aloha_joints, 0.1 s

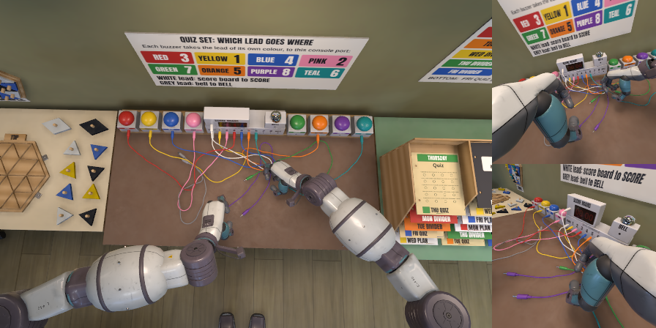R joints 96 42 -91 84 94 -38 17, 805 -98 92, -22 33 -92, 89 44 -5, 10, tips 24 37 133, 26 80 135, 9 54 92. L joints 108 45 -91 123 52 -77 102, 664 49 256, 1 -28 -96, -97 -24 6, 10, tips 24 -36 133, 26 -80 135, 9 -55 93. Torso joints 493. Base. Camera 627 -4 1236, 22 0 -98, 2 -100 1
[1.892, 0.793, -1.582, 2.148, 0.905, -1.345, 1.778, 0.09, 0.024, -0.036, 0.133, 0.026, -0.080, 0.135, 0.009, -0.055, 0.093, 1.673, 0.736, -1.596, 1.459, 1.633, -0.672, 0.297, 0.08, 0.024, 0.037, 0.133, 0.026, 0.080, 0.135, 0.009, 0.054, 0.092, 0.493, 0.000, 0.000, 0.000]

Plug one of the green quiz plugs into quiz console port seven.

[1.892, 0.794, -1.582, 2.149, 0.905, -1.344, 1.778, 0.09, 0.024, -0.036, 0.133, 0.025, -0.080, 0.136, 0.009, -0.055, 0.093, 1.591, 0.639, -1.512, 1.272, 1.804, -0.692, -0.012, 0.08, 0.024, 0.037, 0.133, 0.026, 0.080, 0.135, 0.009, 0.055, 0.092, 0.493, 0.000, 0.000, 0.000]
